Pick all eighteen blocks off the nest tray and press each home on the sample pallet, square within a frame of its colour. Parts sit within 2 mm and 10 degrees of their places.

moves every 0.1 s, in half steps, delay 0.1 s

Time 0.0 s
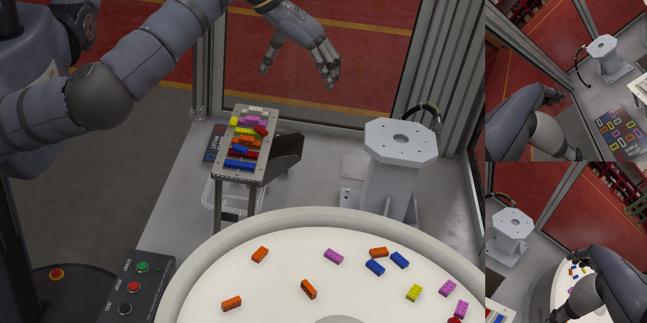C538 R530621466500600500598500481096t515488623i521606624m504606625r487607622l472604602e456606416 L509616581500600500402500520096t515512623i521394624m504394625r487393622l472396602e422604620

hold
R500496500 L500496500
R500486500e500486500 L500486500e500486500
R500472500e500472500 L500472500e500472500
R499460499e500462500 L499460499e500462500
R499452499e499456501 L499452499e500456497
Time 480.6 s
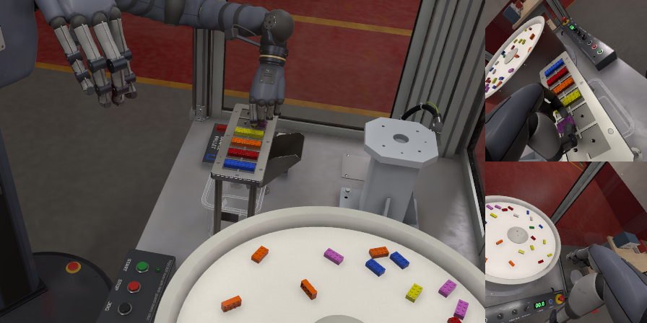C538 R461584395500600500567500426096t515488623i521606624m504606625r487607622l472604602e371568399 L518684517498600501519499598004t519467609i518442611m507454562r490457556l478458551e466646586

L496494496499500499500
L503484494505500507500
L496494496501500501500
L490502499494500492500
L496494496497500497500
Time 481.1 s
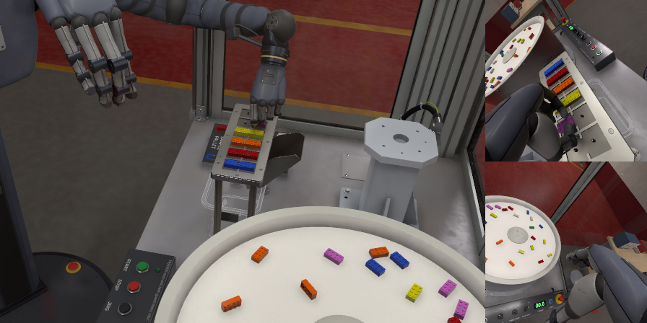C538 R461584395500600500567500426096t515488623i521606624m504606625r487607622l472604602e371568399 L518684517498600501519499598004t519467609i518442611m507454562r490457556l478458551e465646586

L503484494505500507500
L497494495501500501500
L490502499495498493500
L494494497499498499500
L503486494505500507500
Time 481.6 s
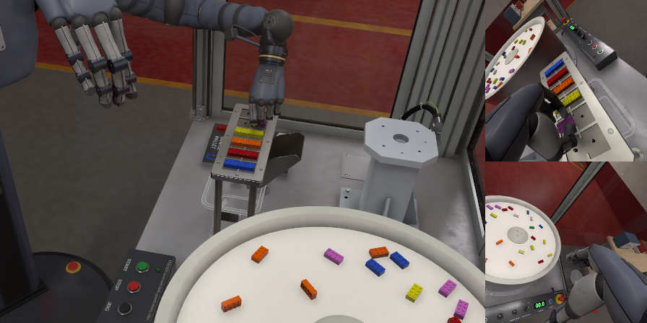C538 R461584395500600500567500426096t515488623i521606624m504606625r487607622l472604602e371568399 L518684517501600499518501598004t519467609i518442611m507454562r490457556l478458551e464647587

L496492496501502501500
L490500499495500493500
L493502502500500500500t501483489i504516488l500501500
L506490500505500507500
L507494498503500503500t498502503i500500502m499502512r500503510l501503509
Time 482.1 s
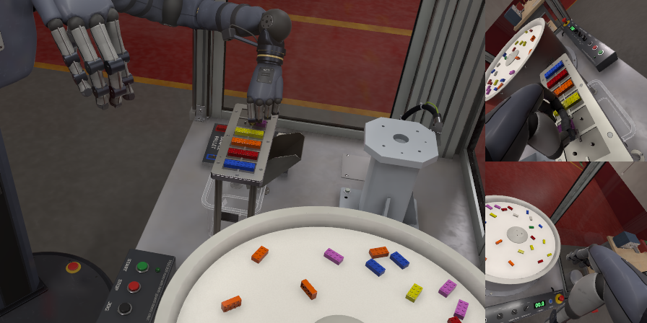C538 R460584395500600500567500426096t515488623i521606624m504606625r487607622l472604602e371568399 L517683516500600500519500598000t520458604i519449606m507454562r490457556l478458551e464647586

Lt498499502
Lt499497498i501506497m500501508r500502507l501501506
Lt501487491i503514490m500500499r500500499l500500499
L499492501497500500500t502485490i504516488r500500498l500500498
L499474507489500501500t501494495i502506494m500500499
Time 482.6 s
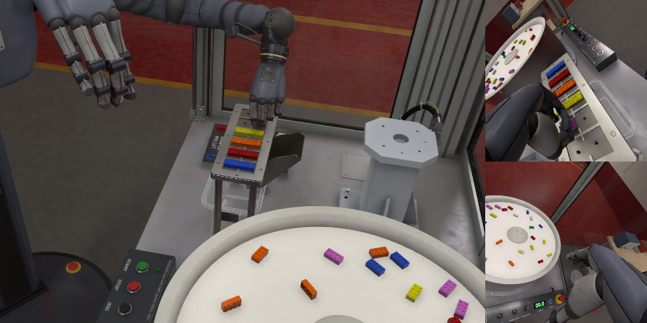C538 R461584395500600500567500426096t515488623i521606624m504606625r487607622l472604602e371568399 L518682516499600501519499598000t518459605i519449608m506457572r490460565l479461559e466646586

L499464510483500501500t500506500i500493499m500500502r500500502l500500501
L498474509t499514502i498485501m500500503l500500502
L497490503496500499500r500500502
L499498499
Lt500502500i499498500r500500501
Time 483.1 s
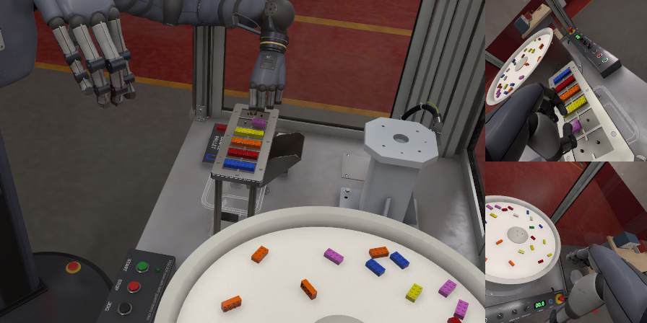C538 R461584395500600500567500426096t515488623i521606624m504606625r487607622l472604602e371568399 L518677517499600492519508598008t518470607i519436608m506457574r490460565l478461559e464647587

Lt500500499
R500500500
L503514500508500500500i500501500
L507532495521498497500
L507540495520498496500
